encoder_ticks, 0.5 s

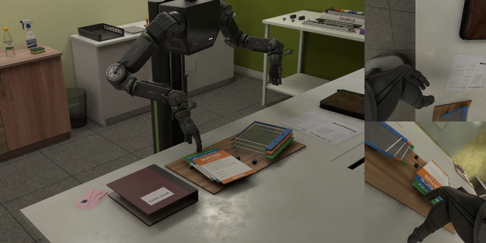R joints -32 48 9 117 23 -56 43, 360 -406 40, -4 2 -100, 94 -34 -5, 81, tips 13 -11 103, 20 89 104, 5 90 105, -8 34 56, -18 33 50. L joints -24 47 11 121 -105 64 -45, 398 264 137, 56 -80 -21, 12 -17 98, 22, tips 13 -22 105, 18 -56 105, 3 -56 105, -10 -57 102, -23 -59 92. Torso joints 753. Base. Camera 1431 -1763 920, -58 70 -41, 78 63 -3
1689,2594,2145,3381,2306,1412,2532,81,13,-11,103,20,89,104,5,90,105,-8,34,56,-18,33,50,1777,2581,2172,3424,852,2779,1538,22,13,-22,105,18,-56,105,3,-56,105,-10,-57,102,-23,-59,92,753,0,0,2048

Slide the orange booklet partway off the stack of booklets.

1746,2668,2165,3417,2402,1331,2522,81,13,-10,103,20,89,104,5,90,105,-9,33,56,-17,33,51,1778,2581,2171,3423,852,2779,1538,22,13,-22,105,18,-57,105,3,-56,105,-10,-58,102,-23,-59,92,753,0,0,2048
